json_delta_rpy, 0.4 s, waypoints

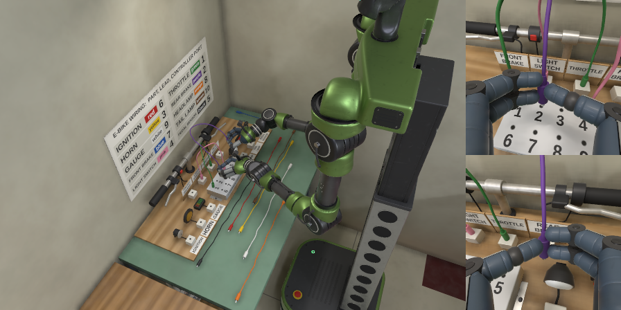R 634 -154 123, 87 19 -45, 23 -97 4, 3, tips 0 -9 127, 12 10 131, -12 11 132. L 587 21 128, 92 17 -35, 15 -99 -8, 2, tips 0 9 127, 12 -9 131, -12 -11 132. Base. Camera -37 996 1390, 34 -61 -72, -90 -43 -7

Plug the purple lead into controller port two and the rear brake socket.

{"right": {"position": {"x": 49.2, "y": 8.8, "z": -49.3}, "rotation": {"roll": -0.2, "pitch": -7.6, "yaw": 0.1}, "grip": 0.00, "thumb": {"thumb_x": 0.0, "thumb_y": 14.0, "thumb_z": -9.0}, "index": {"index_x": 0.0, "index_y": -12.4, "index_z": -7.5}, "middle": {"middle_x": 0.0, "middle_y": -14.9, "middle_z": -9.9}}, "left": {"position": {"x": 20.4, "y": 5.5, "z": -43.6}, "rotation": {"roll": 1.5, "pitch": -9.4, "yaw": 2.5}, "grip": 0.00, "thumb": {"thumb_x": 0.0, "thumb_y": -9.2, "thumb_z": -5.3}, "index": {"index_x": 0.0, "index_y": 9.0, "index_z": -5.1}, "middle": {"middle_x": 0.0, "middle_y": 10.9, "middle_z": -7.0}}}
